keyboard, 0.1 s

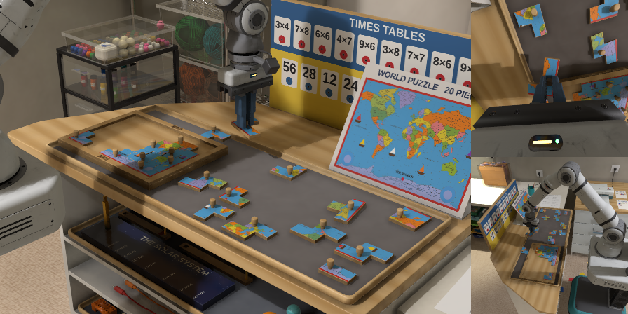R 19 570 1340, 0 100 0, -78 0 -63, 10. Base. Camera 667, 0 44 90, 100 0 0

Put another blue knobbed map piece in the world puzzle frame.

> a3 r1 w2 e6 x4
